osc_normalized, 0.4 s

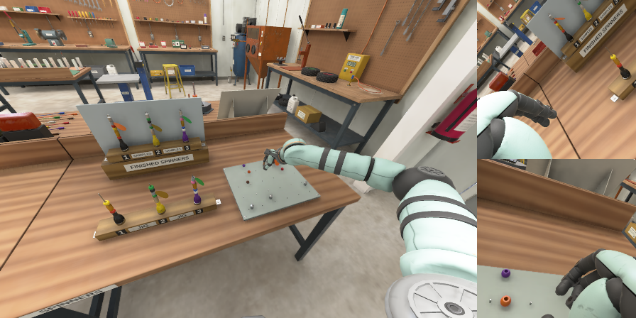R 603 -338 88, 20 37 -91, 87 -49 0, 14, tips 14 20 90, 14 58 91, 5 36 62. L 307 401 318, 0 0 -100, -100 0 0, 81, tips 13 10 103, 18 -89 104, 3 -90 105. Base. Head -20 32. Camera 153 -31 549, 71 -29 -63, -34 -94 5

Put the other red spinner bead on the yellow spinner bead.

[0.044, -0.541, -0.191, 0.007, 0.004, -0.163, 0.64, 0.000, 0.000, 0.000, 0.000, 0.000, 0.000, 0.000, 0.000, 0.000, 0.000, 0.000, 0.000, 0.000, 0.000, 0.000, -1.00, 0.000, 0.000, 0.000, 0.000, 0.000, 0.000, 0.000, 0.000, 0.000, 0.000, 0.000, 0.000, 0.000, 0.000]
